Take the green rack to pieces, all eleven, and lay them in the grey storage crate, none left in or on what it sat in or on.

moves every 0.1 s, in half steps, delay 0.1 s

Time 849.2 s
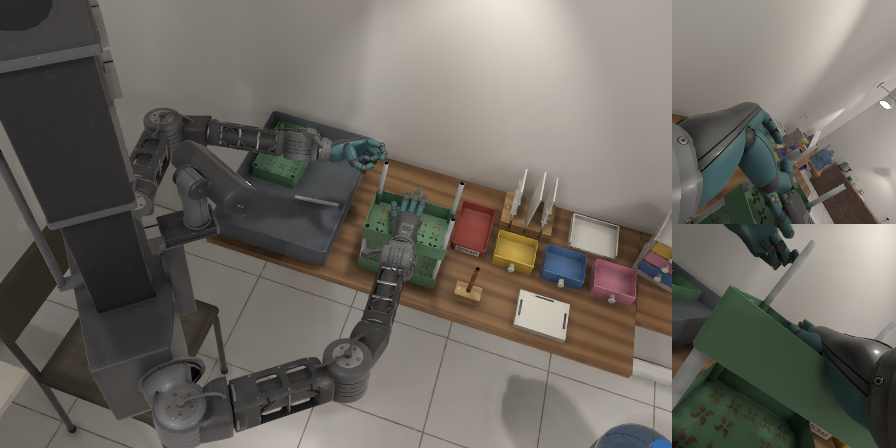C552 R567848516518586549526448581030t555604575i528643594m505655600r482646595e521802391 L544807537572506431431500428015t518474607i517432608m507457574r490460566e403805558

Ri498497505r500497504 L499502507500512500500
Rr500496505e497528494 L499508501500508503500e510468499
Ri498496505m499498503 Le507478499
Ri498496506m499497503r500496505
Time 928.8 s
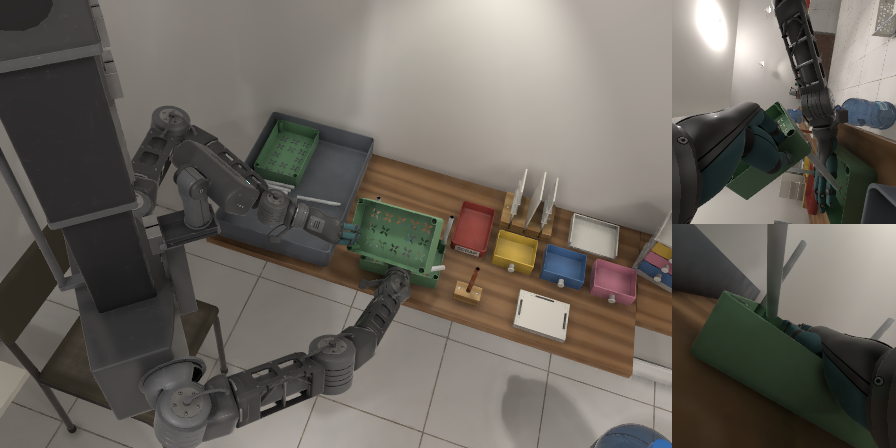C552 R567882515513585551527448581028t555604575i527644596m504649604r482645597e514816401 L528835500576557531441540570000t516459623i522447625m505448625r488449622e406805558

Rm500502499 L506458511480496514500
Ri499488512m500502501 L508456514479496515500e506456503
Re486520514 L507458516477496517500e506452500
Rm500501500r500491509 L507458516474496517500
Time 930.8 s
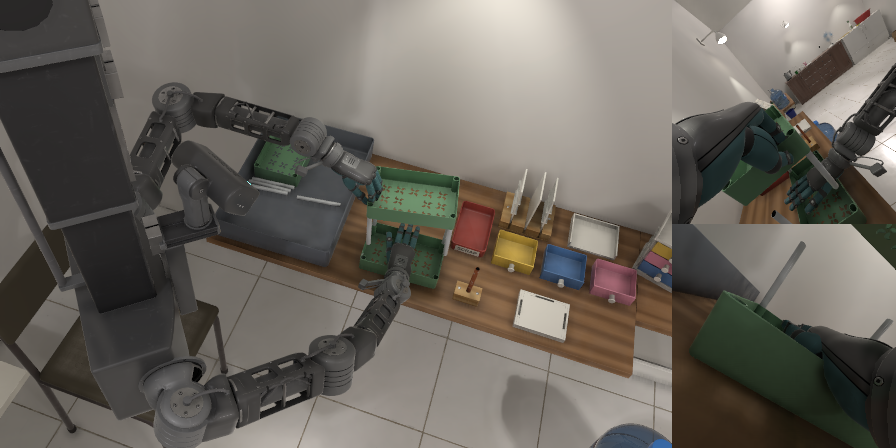C552 R567881515514585552527447580030t555604575i527643598m504655601r482644599e514817401 L537812511538592487416540536000t517459624i522446625m505448624r488451621e413784557

Ri499490509m500496501
R480550489m500495502r500493507
R482542490491500506500m500501497
R483524491493498504500m500503499r500492508 Lt502462478i497526486m500510495r501507496
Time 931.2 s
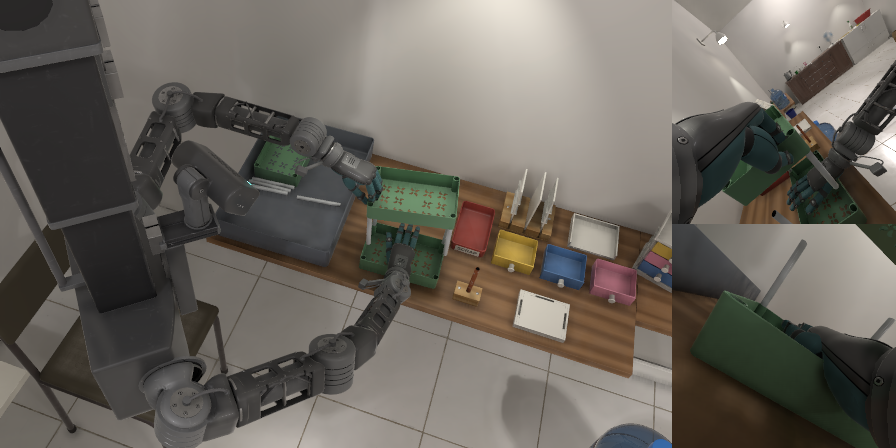C552 R567882515513586550527448581028t555604575i527643596m504650603r482645597e514816401 L537812511538592487416540536000t517459624i522446625m505448624r488451621e413784557

R486504491i499489511
R490484493493498501500i500489511
R496466493493498499500i501492508r501494506
R501452493494498497500r501498502
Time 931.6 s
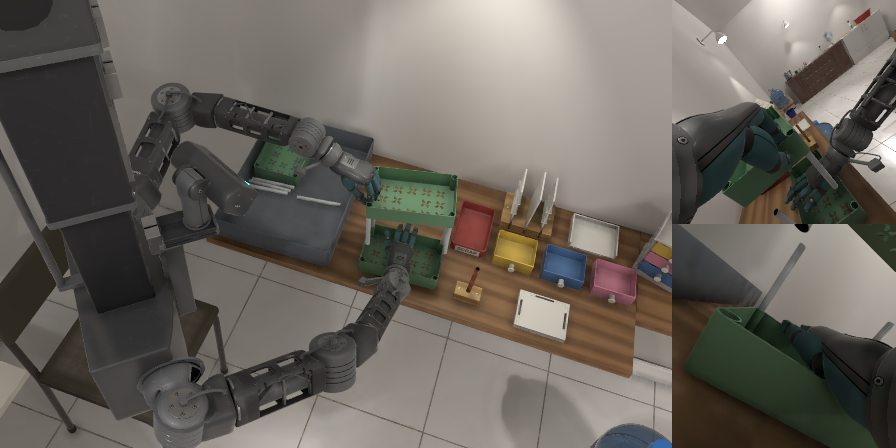C552 R565879515512587548527450583026t555604575i526636605m504653602r482638604e515812401 L536812511538592487416540536000t516459624i521446625m504449624r487451621e413784557

R503446492497498497500i501504497r500505495
R496460470i500508493r500507493
R486478443i500508493r500506494
R478490421i500505494r500503497
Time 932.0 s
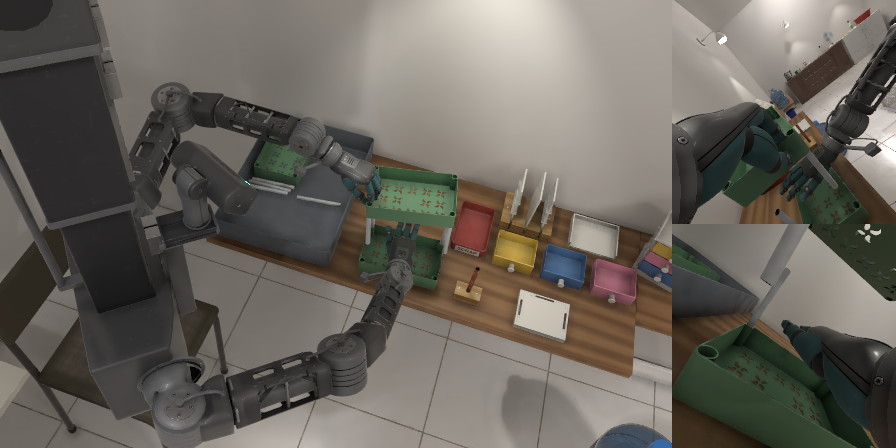C552 R565869510513587547525451584027t555604575i527639602m504653602r482643599e520803395 L536812511538592487416540536000t516459624i521446625m504449624r487451621e413784557

R474494408i500503496 Lt501462478
R472496404i500500499
R471498405i500499500
R471500405i500503496
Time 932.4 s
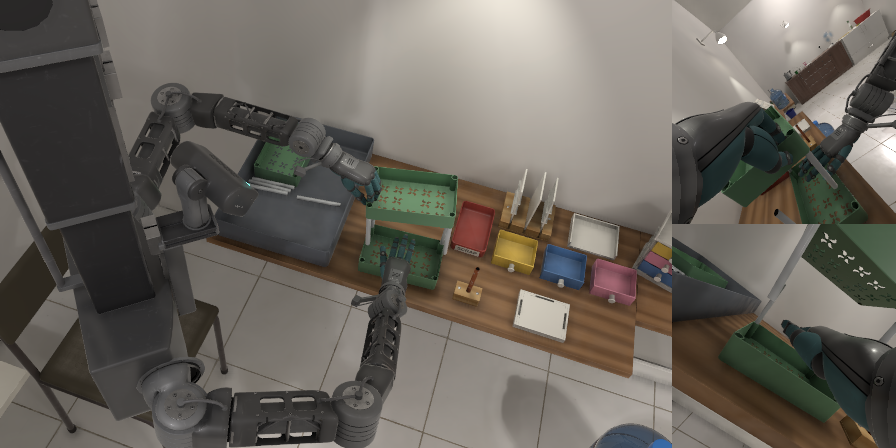C552 R559867490514587547525451584028t555604575i526640601m504653602r482645597e526805370 L536812510538592487416540536000t516459624i521446625m504449624r487451621e413784557

R471500405
R474500414
R478500426
R485500448
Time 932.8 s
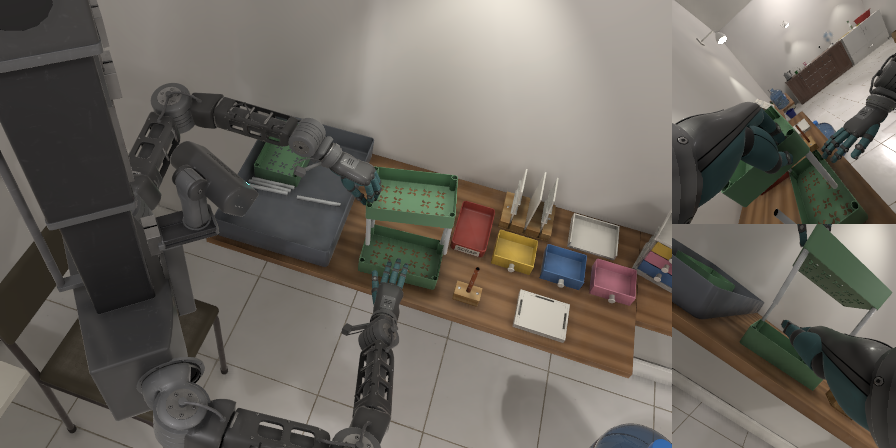C552 R554866470514587547525451584028t555604575i526640601m504653602r482645597e524807347 L536812510538592487416540536000t516459624i521446625m504449624r487451621e413784557

R490500467e495484472
R494500486e500482492
Re501492501
hold
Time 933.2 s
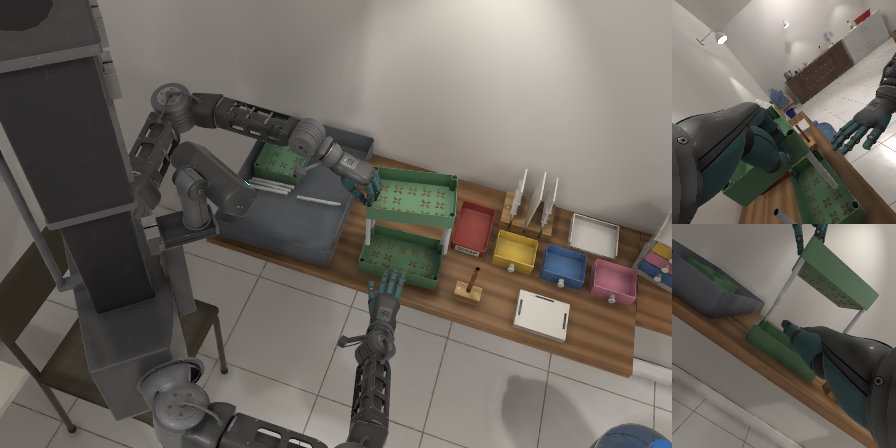C552 R551866464514587547524451584028t555604575i526641601m504653602r482645597e522805340 L536812511538592487416540536000t516459624i521446625m504449624r487451621e413784557

hold
Lt500462477m500509495
Rt506497501i500500499m500497503
Rt521476514i496491508m499470520r501487512
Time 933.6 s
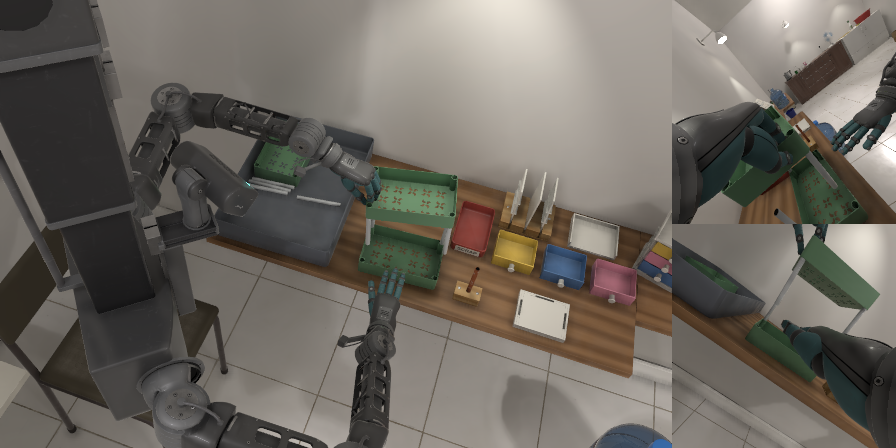C552 R551866464514587547524451584028t555604575i526641601m504653602r482645597e522804340 L536812510538592487416540536000t516459624i521446625m503449624r487451621e413784557

Rt519446533i492478517m499419517r503441523
Rt492420545i490471518m501399478r506405497 L500500500
Rt447410536i493477512m503428454r506416460
Rt442434518i497488505m502471460r506456447
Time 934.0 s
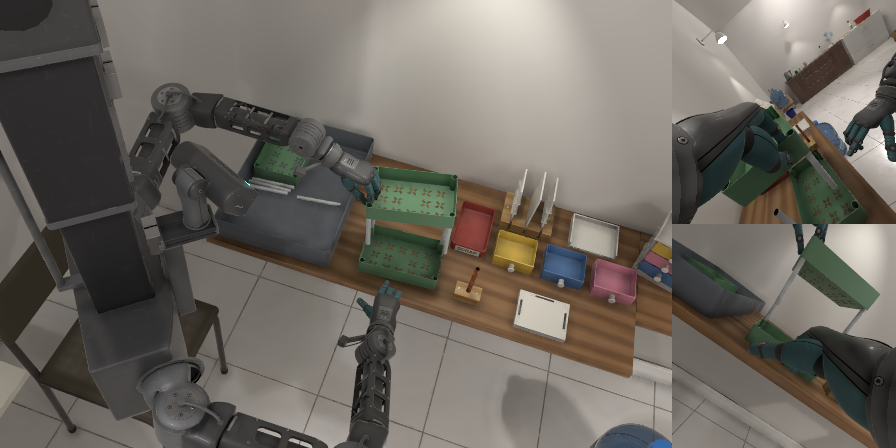C552 R551866464514587547524451584029t569540615i517612621m505556605r485564612e523804340 L536812510538592487416540536000t516459624i521446625m503449624r487451621e413784557

Rt463463502
Rt487485497m500498493
Rt493495498
Rm500500497
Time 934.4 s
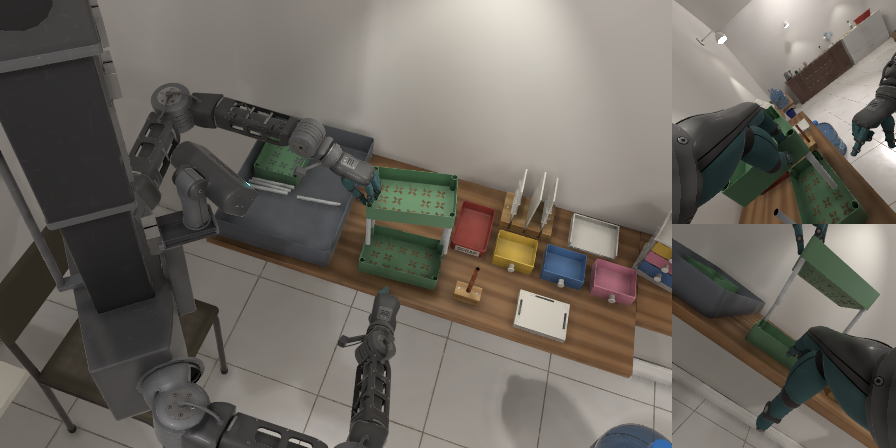C552 R552866464514587547524451584069t520489624i515603625m506543576r490540567e522804340 L536812510538592487416540536000t516459624i521446625m503449624r487451621e413784557

R500500500500500503500t497511501i500489501
R500496500501500507500t499516500i500488501
R499488504507502513500t500515497i500489499
R496480507511504523500t500512491i500491490
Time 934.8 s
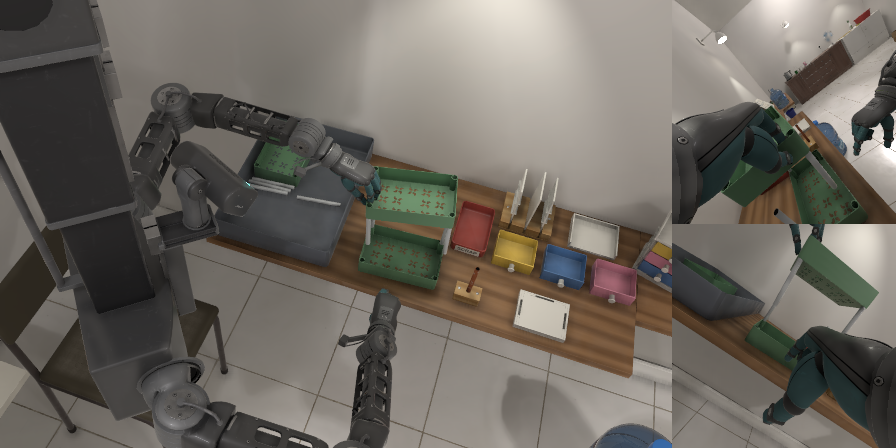C552 R551865464511587548526451583051t515501624i515592626m506543574r490540567e523803340 L536812510538592487416540536000t516459624i521446625m503449624r487451621e413784557

R493476507514506528500t500512484i500489484
R493472510514506531500t501510486i501489484
R493474510514506531500t501511491i501490491 Lt499463477i498527485
R493472513515506533500t501511497i501490497
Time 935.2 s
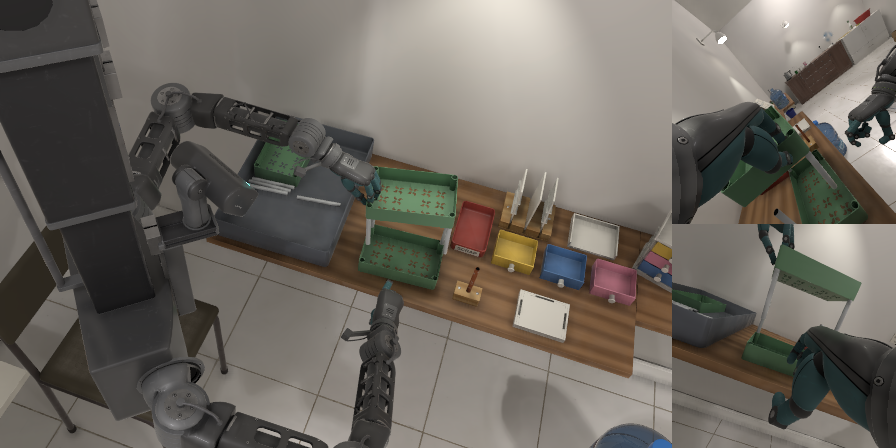C552 R549859467495582556540450577030t516516608i516577609m506543574r490540567e523803339 L536812510538592487416540536000t516459624i521446625m503449624r487451621e413784557

R491472511515506533500t500504499i501497499r500500499
R491472511515506533500i501497500
R493472510515506533500t500500499i500498500
R493474510517506531500t500501500i500497500
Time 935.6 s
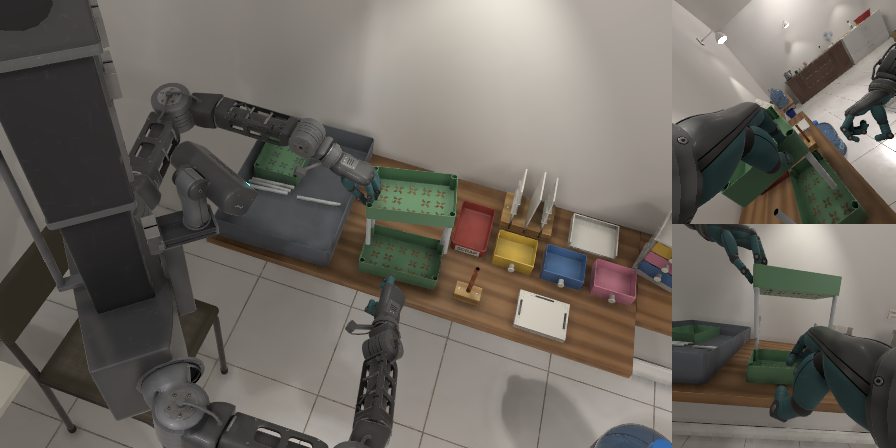C552 R547853469478572566555453569020t516522607i517571608m506543574r490540566e523803339 L536812510538592487416540536000t515458623i520446625m503449624r487451621e413784557

R491474511515506530500t501502500i500499500
R490474510515506533500t501505499i501494498m500500498r500500499
R489472511515506533500t500502500i500499500m500501500r500500501
R491474511515506533500t500503499i501496499m500500499r500500499
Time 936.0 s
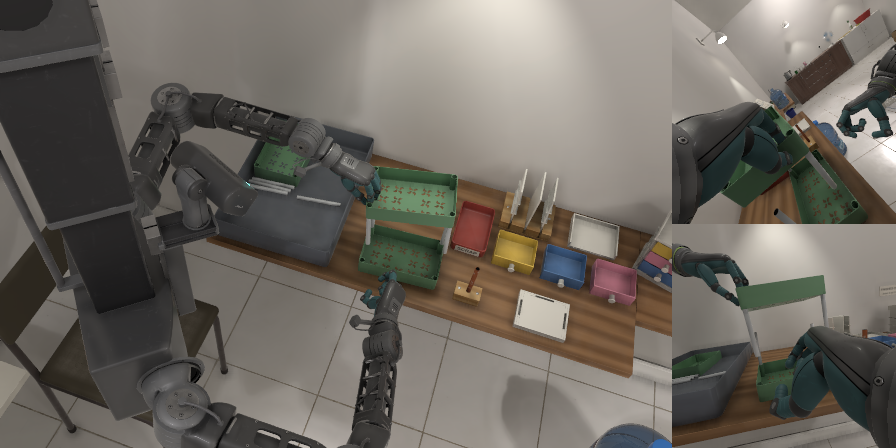C552 R545846472466557575569460561015t517525606i518567607m506543573r490540565e522805339 L536812510538592487416540536000t515458623i520446625m503449624r487451621e413784557

R491474511515506533500t500499501i500502501m500500501r500500501
R490474513515506533500
R487474513515506533500
R487472513517506531500
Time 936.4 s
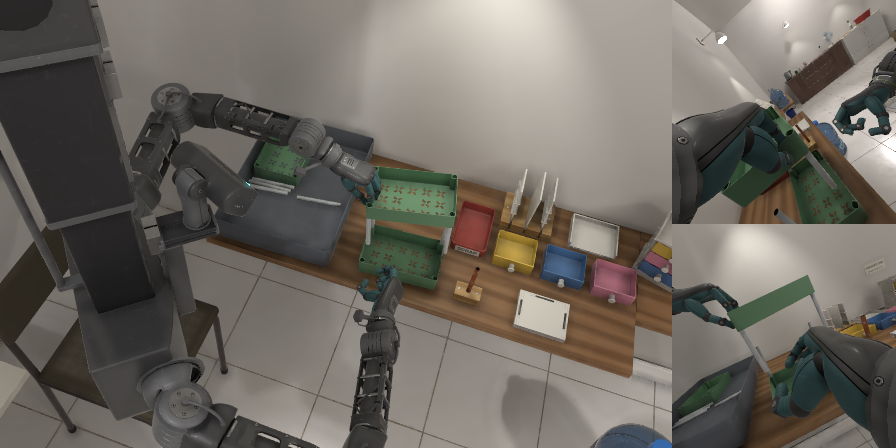C552 R542839475457536583581473553015t517525607i518568608m506543574r490540566e521812338 L536812510538592487416540536000t515458623i520446625m503449624r487451621e413784557

R487472513517506531500
R490474513515506533500
R490474515515506530500
R493476521514506526500
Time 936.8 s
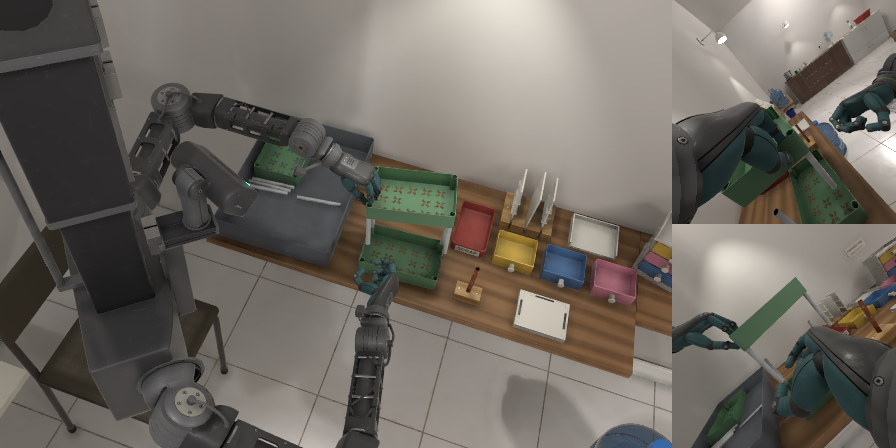C552 R540833477455517588587486547016t517525607i518568608m506543574r490540566e519820338 L536812510538592487416540536000t515458623i520446625m503449624r487451621e413784557

R497482531510504521500
R504488544506502514500
R509492552504502507500
R512496561
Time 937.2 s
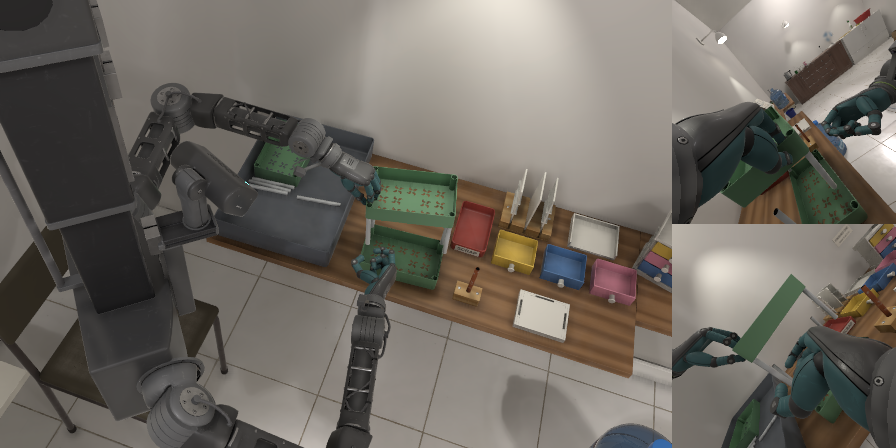C552 R540829486456505590590495544016t517525607i518568608m506543574r490540566e516832347 L536812510538592487416540536000t515458623i520446625m503449624r487451621e413784557

R511498559 Lt498463478m502509495r502506497
R510498547
R508500528
R504500513
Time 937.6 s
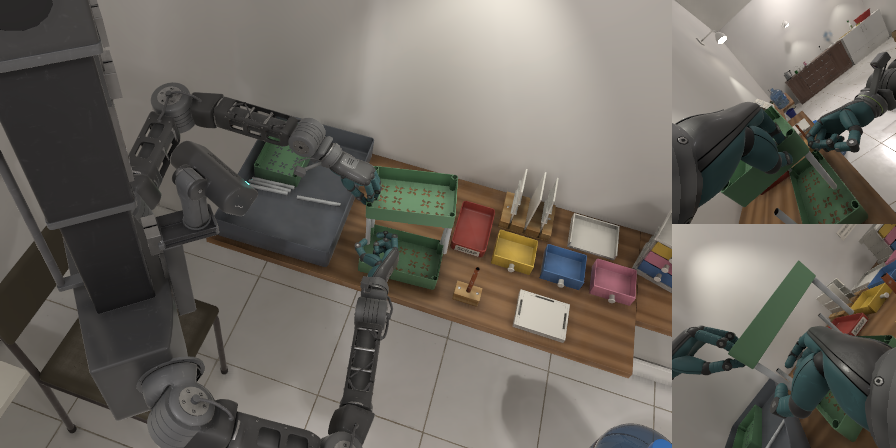C552 R542829496456505590590495544016t517525607i518568608m506543574r490540566e517832356 L536812511538592487416540536000t515459623i520446625m503449624r488451621e413784557

Lr500505497
hold
hold
hold
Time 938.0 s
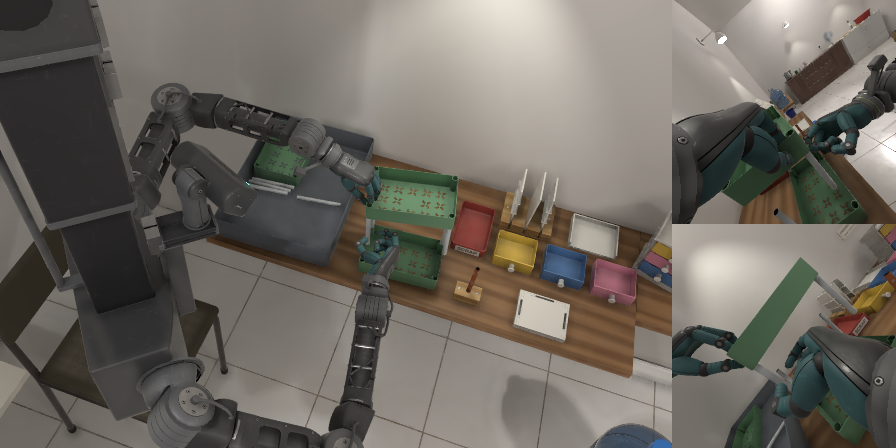C552 R543829497456505590590495544016t517525607i518568608m506543574r490540566e518832358 L536812510538592487416540536000t515458623i520446625m503448625r487451621e413784557

hold
R499500507
R496500516
R491500525
R490500530
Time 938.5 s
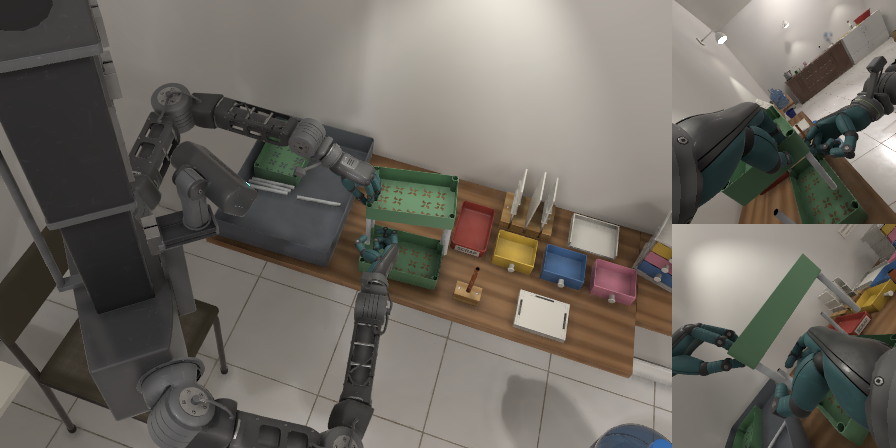C552 R542829499456505590590495544016t517525607i518568608m506543574r490540566e517833360 L536812510538592487416540536000t515458623i520446625m503448625r487451621e413784557

R490500527
R493500518
R496500510
hold
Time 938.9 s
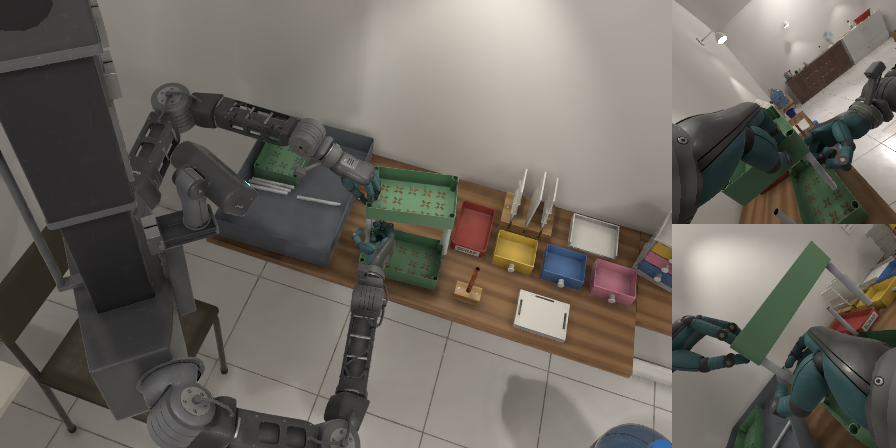C552 R540830504456505590590495544016t517525607i518568608m506543574r490540566e516836365 L536812510538592487416540536000t515458623i520446625m503448625r487451621e413784557

hold
Rt500505500i500495500
hold
Ri500495500
Rt500503500i500495500
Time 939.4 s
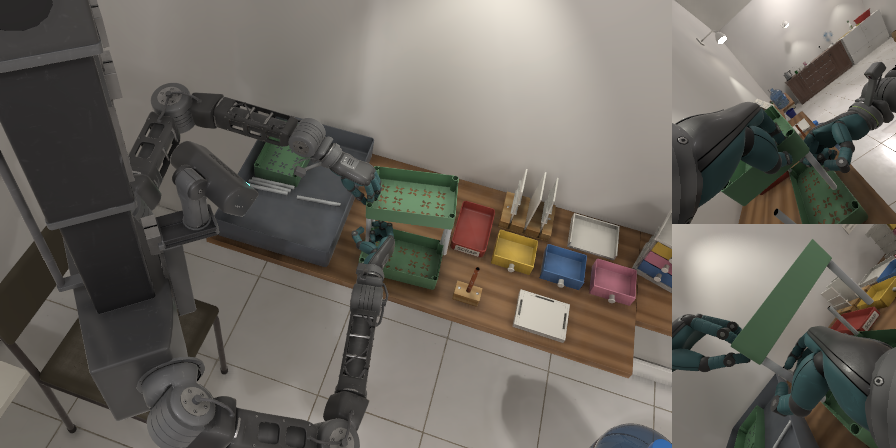C552 R540829504456505590590495544011t517528607i518565608m506543574r490540566e515836365 L536812510538592487416540536000t515458623i520446625m503448625r487451621e413784557

Ri500495500
Rt500502500i501495500
Rt500503500i501495500
Rt500503500i500500499
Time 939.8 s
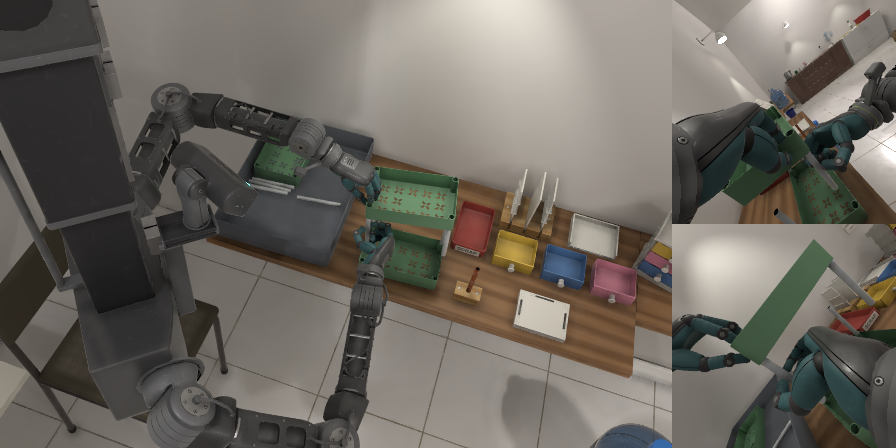C552 R540830504456505590590495544005t517532607i518560608m506543574r490540566e515836365 L536812510538592487416540536000t515458623i520446625m503448625r487450621e413784557

Rt500503499
R500500500t500503499
Rt500503500
Rt500503500
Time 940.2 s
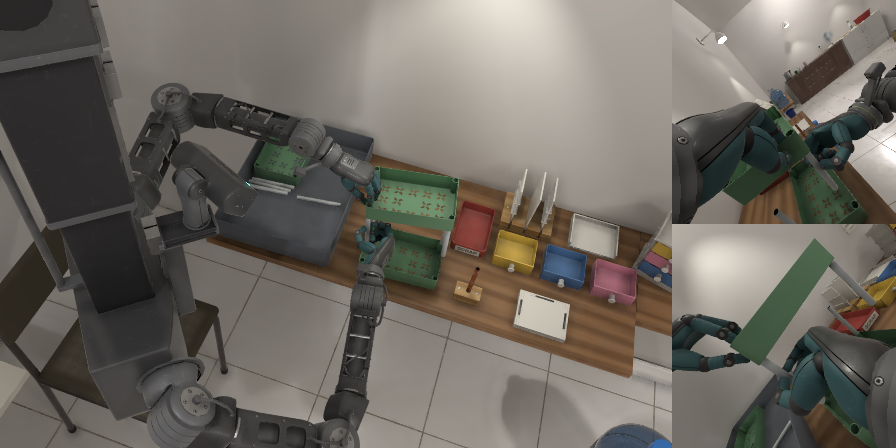C552 R540830504456505590590495544001t517535606i518560608m506543574r490540566e515836365 L536812510538592487416540536000t515458623i520446625m503448625r487450621e413784557

Rt500503500
Rt500500499i500498499r500500499
Rt501502498i501495498m500500497r500500497
Rt501504497i501493497
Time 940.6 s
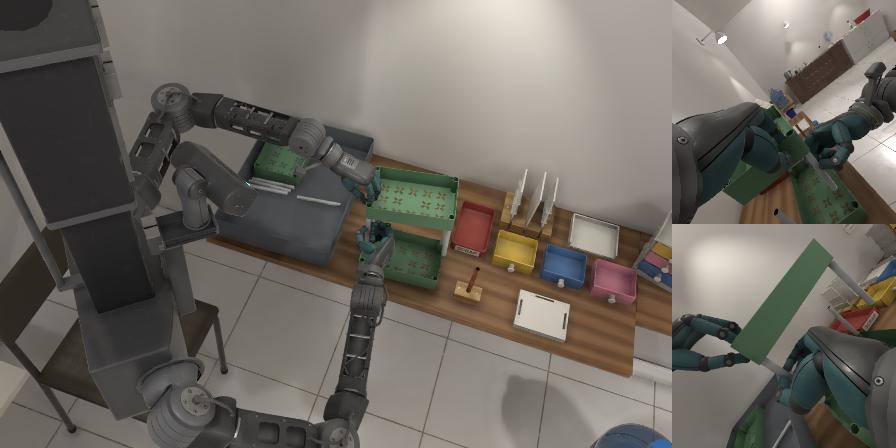C552 R540830504456505590590495544000t517537607i518561608m506543574r490540566e515836365 L536812510538592487416540536000t515458623i520446625m503448625r487450621e413784557

Rt501505497m500500497r500500497
Rm500500497r500500497
Rm500500497
Ri501494497m500500497r500500497
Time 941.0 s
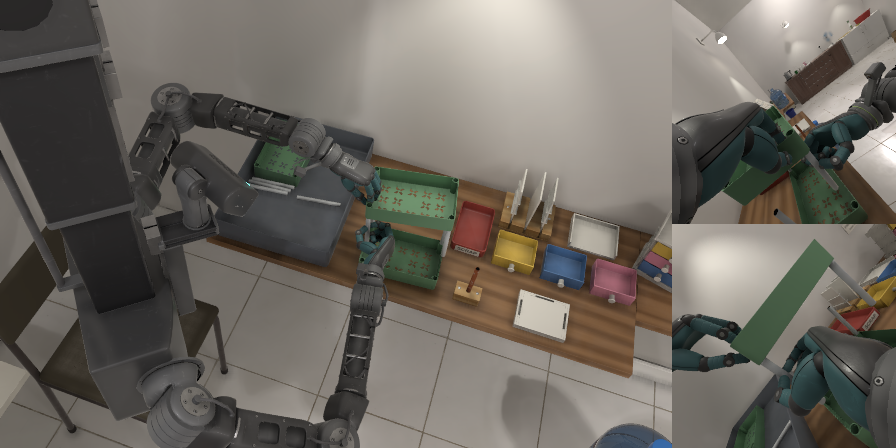C552 R540830504456505590590495544000t518537606i518559607m506543570r490540562e515836365 L536812510538592487415540536000t515458623i520446625m503448625r487450621e413784557

Rm500500497r500501497
R501500501t501507496i502492496m500500497
R507504504t501512493i502488494m500500497r500501498
R511508506t502514492i503487493r500501498
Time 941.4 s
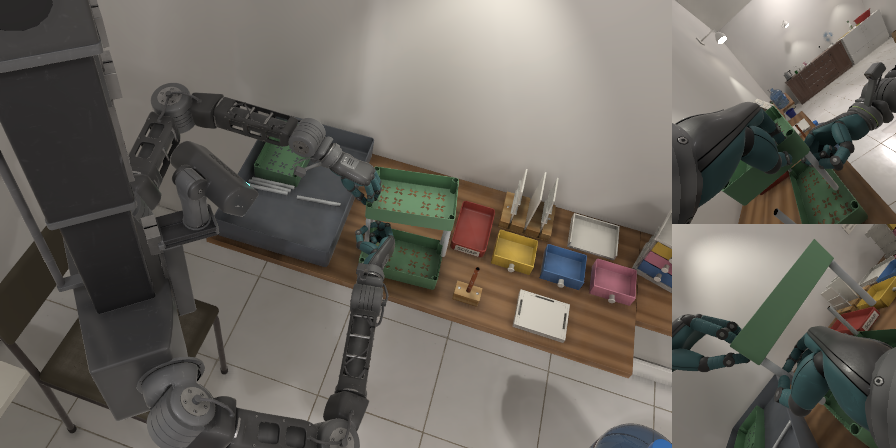C552 R540830505456505590590495544000t518537606i518559607m506544566r490541559e515836366 L536812510538592487415540536000t515458623i520446625m503448625r487450621e413784557

R506510503m500501498 Li498528484r502506497
R494510497i503487492r500501498
R486508494m500501498r500501499
R487508493 L499496501499500499500t498463478r500504498
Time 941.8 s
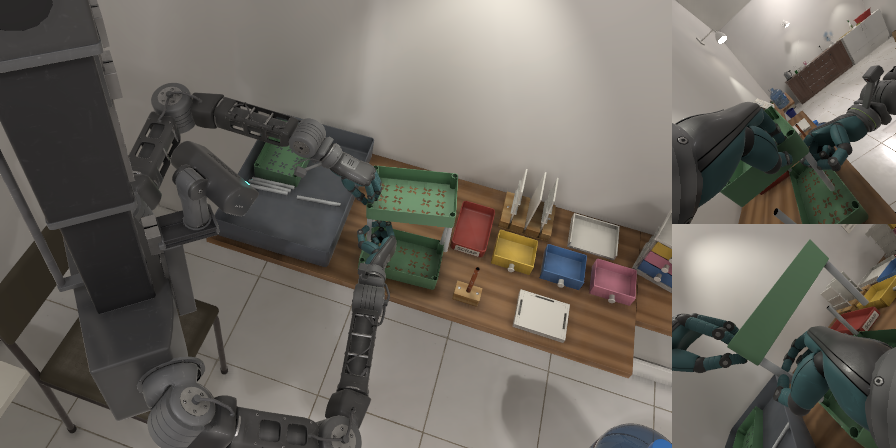C552 R541831505456505590590495544000t519537606i520558608m506544564r490542556e516836366 L536813510538592487415540535000t515459623i521446625m503449624r488451620e413784557

R497508497 L500494500
R508508503
R514510506 Lr501506497
R516508504
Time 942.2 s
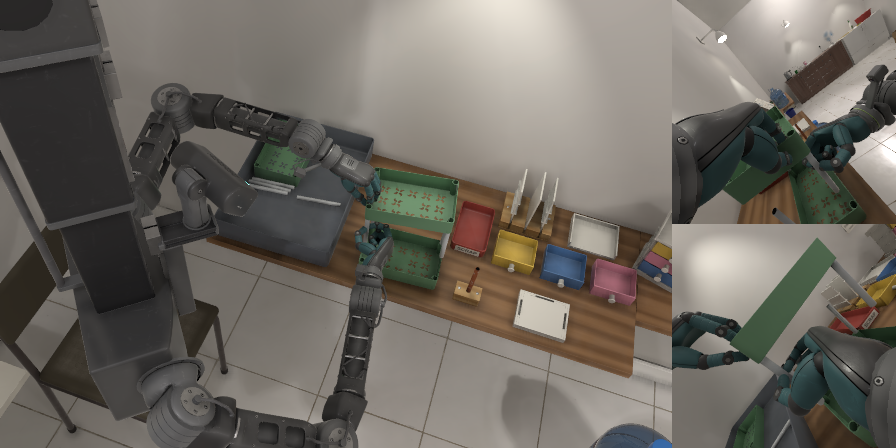C552 R540831505456504590590495544000t519537606i518558608m506545562r490543556e515837366 L536813510537592486415540535000t515459623i521446625m503448625r487450621e413784557

R506508500
R494508494
R486510491
R487510493
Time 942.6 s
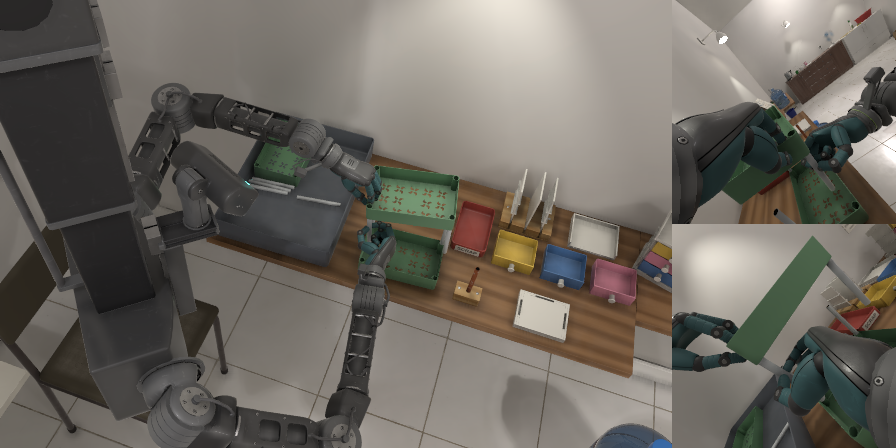C552 R541831505456505590590495544000t519538605i518558608m506545562r490543556e516836366 L536813510538592487415540535000t515459623i521446625m503448625r487450621e413784557

R499510499
R508508503
R516508504
R516508504
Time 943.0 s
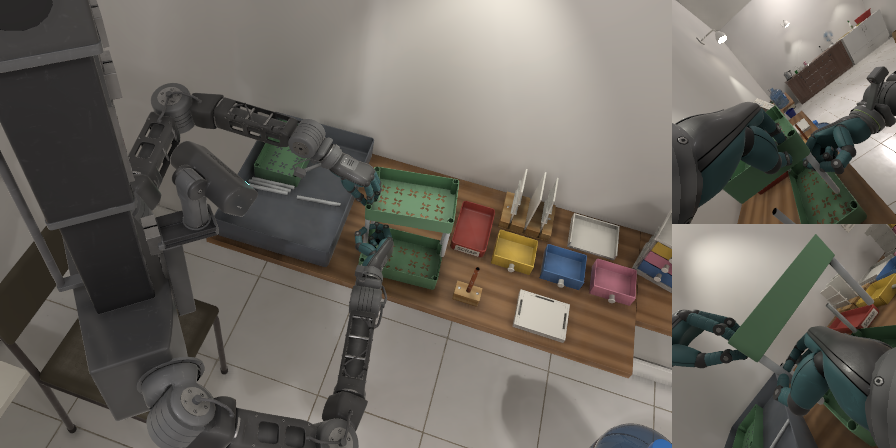C552 R540832505456504590590495544000t519538605i519558608m506545562r490543556e516836366 L536813510538592487415540535000t514459623i521446625m503448625r487450621e413784557

R506508500
R494508494t500513493i503486491
hold
R497508497
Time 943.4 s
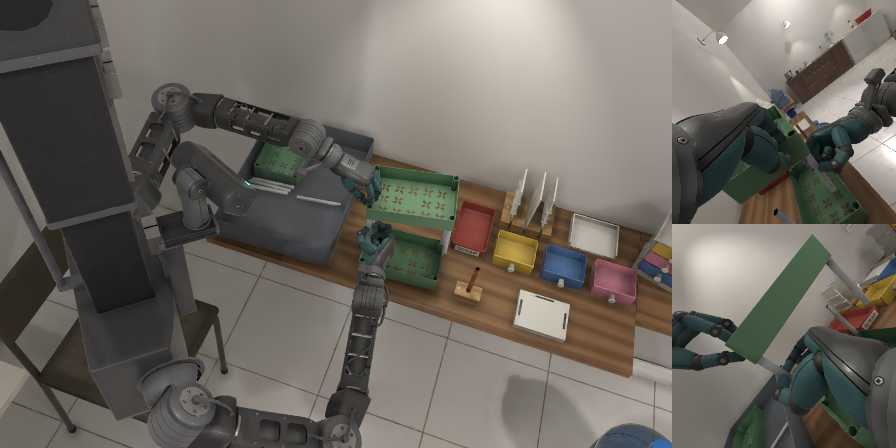C552 R540832505456505590590495544000t519538605i518558608m506545562r490543556e515836366 L536813510538592487415540535000t515459624i521446625m503448625r487450621e413784557

hold
hold
hold
R501508499
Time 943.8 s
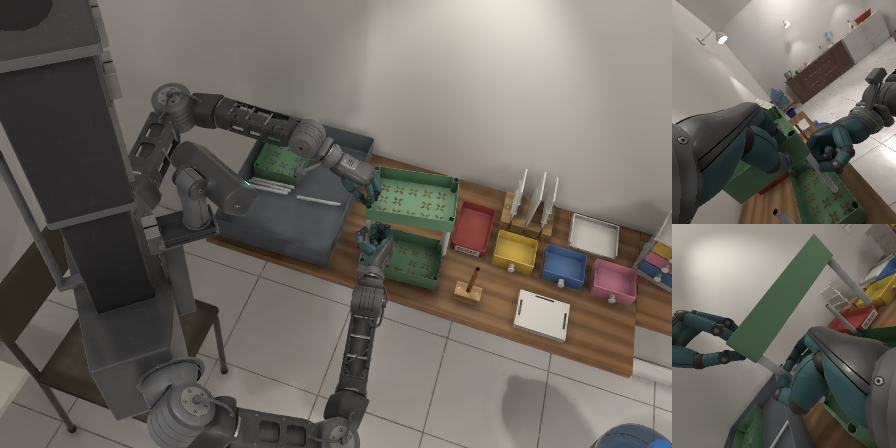C552 R540832505456505590590495544000t519538605i518558608m506545562r490543556e515836366 L536813510538592487415540535000t515459624i521446625m503448625r487450621e413784557

R508508503
R513508507
R503508503
R492508497
